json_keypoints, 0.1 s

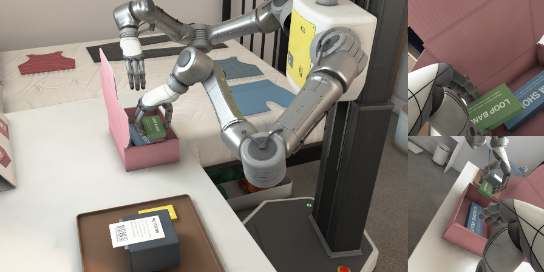R 635 -150 918, 0 9 -100, -7 99 9, 104, tips 7 -23 126, 25 126 126, 7 126 128, -11 126 123. L 599 153 906, 3 -12 -99, -99 -10 -1, 50, tips 13 -17 134, 25 -83 135, 6 -84 135, -11 -83 131. Base. Camera 632 1354 1578, -13 -85 -51, -99 14 1
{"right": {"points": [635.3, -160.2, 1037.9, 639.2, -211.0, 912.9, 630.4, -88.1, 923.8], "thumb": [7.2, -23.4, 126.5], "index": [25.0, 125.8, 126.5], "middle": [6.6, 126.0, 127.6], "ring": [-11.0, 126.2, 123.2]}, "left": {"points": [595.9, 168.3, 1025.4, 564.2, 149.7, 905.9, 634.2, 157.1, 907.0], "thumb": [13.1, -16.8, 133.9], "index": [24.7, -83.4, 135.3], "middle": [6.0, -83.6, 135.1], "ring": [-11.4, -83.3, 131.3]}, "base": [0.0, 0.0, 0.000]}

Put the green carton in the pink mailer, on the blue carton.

{"right": {"points": [635.1, -160.9, 1037.9, 639.0, -211.4, 912.9, 630.3, -88.7, 924.0], "thumb": [7.6, -23.0, 126.4], "index": [25.0, 125.9, 126.4], "middle": [6.6, 125.7, 127.6]}, "left": {"points": [612.2, 112.9, 1023.2, 589.6, 93.8, 903.6, 644.2, 104.2, 904.5], "thumb": [13.1, -32.8, 131.9], "index": [24.7, -75.1, 134.3], "middle": [6.7, -78.9, 134.2], "ring": [-11.2, -80.9, 131.3]}, "base": [0.1, 0.2, 0.000]}
